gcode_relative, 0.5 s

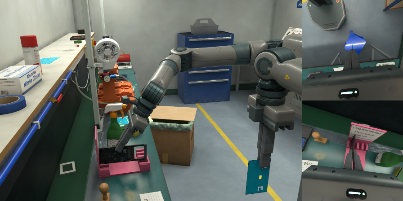R 810 -44 111, 54 -6 -84, 4 -99 10, 5. L 440 338 236, 0 0 -100, 0 100 0, 0. Base. Camera 805 906 632, -13 -93 -33, -99 15 -3

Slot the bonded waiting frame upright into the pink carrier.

T1 G91 G1 X0.0 Y0.2 Z-25.4 A0.3 B1.1 C-0.2 S0.1
T2 G91 G1 X0.0 Y0.0 Z0.0 A0.0 B0.0 C0.0 S0.2
